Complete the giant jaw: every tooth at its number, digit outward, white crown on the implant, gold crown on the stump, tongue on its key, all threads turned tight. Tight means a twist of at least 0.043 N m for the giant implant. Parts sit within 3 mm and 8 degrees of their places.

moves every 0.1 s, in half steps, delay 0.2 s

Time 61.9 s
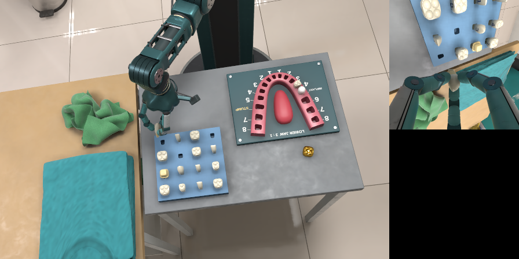C568 R446746349474586457450450430015t500484652i514508652m486508652e480696421

R582498529498528494500
R602498537502530492500
R617498542504532490500
R619498546506532486500
R615498544508528484500
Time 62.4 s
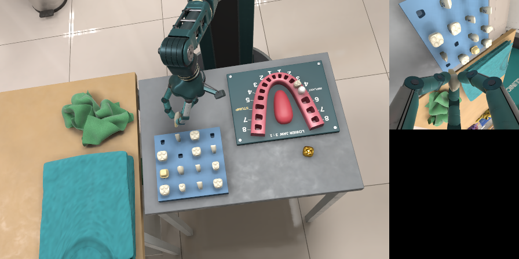C568 R464744356465584458434447447015t500484652i514508652m486508652e489700433

R611498543510526484500
R611498543512524484500
R609498545514522484500
R609498545514520484500
R609496545512520484500
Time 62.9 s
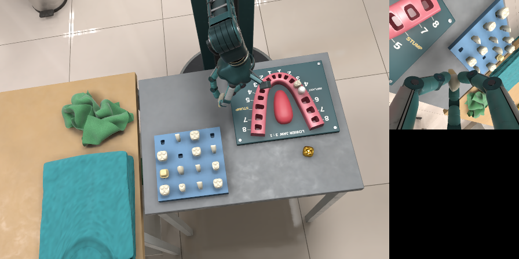C568 R496743369467591475416459464015t500484652i514508652m486508652e493700441

R611500547510520486500
R611510547510520488500
R609526547508520488500
R599548543506518490500
R582560535504514492500
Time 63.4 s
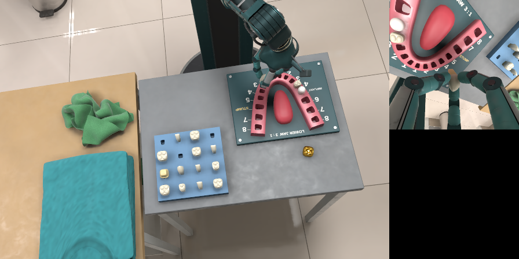C568 R526743383475596490406473477015t500484652i514508652m486508652e495700441

R558550523504508494500
R534534514502504496500
R516518504500502496500
hold
hold
